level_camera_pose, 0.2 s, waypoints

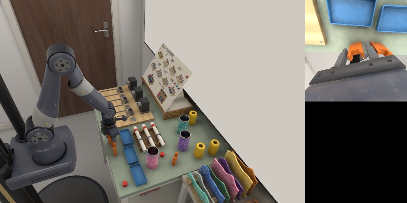R -188 935 762, 0 100 0, 66 0 -75, 56. Base. Camera 977, 3 65 76, 100 -5 0
R453734440500600500566500425056 B500500500

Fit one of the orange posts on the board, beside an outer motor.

R453735440500600500566500425056
